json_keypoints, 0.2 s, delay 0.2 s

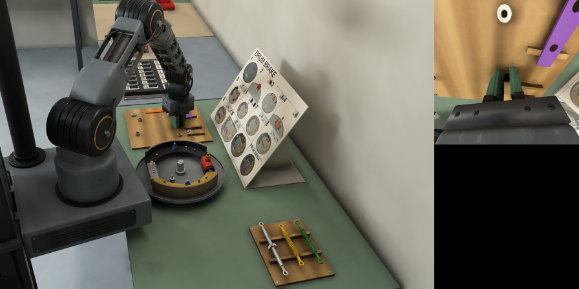R 433 345 18, 0 0 -100, 99 15 0, 15. Base. Camera -72 -845 807, 41 72 -56, 89 -45 7
{"arm": {"points": [433.4, 345.0, 137.7, 416.2, 342.6, 17.7, 450.6, 347.9, 17.7]}, "base": [0.0, 0.0, 0.000]}

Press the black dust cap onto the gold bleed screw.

{"arm": {"points": [433.4, 344.5, 142.1, 423.4, 343.2, 22.1, 443.5, 346.3, 22.1]}, "base": [0.1, 0.0, 0.000]}
